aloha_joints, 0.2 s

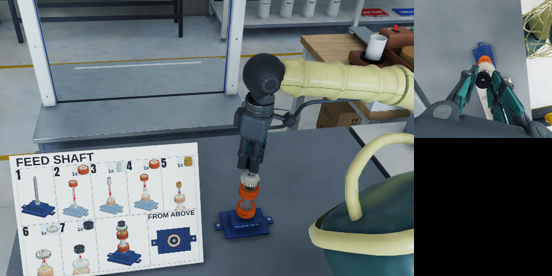R joints 129 61 81 125 -61 -99 -145, 529 -249 229, 1 0 -100, -49 87 -1, 28. Torso joints 493. Base. Camera 42 306 850, 60 -51 -61, -62 -78 4
[2.244, 1.064, 1.405, 2.173, -1.070, -1.734, -2.535, 0.25, 0.493, 0.000, 0.000, 0.000]

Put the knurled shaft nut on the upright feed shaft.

[2.245, 1.069, 1.412, 2.187, -1.057, -1.740, -2.592, 0.18, 0.494, 0.000, 0.000, 0.000]
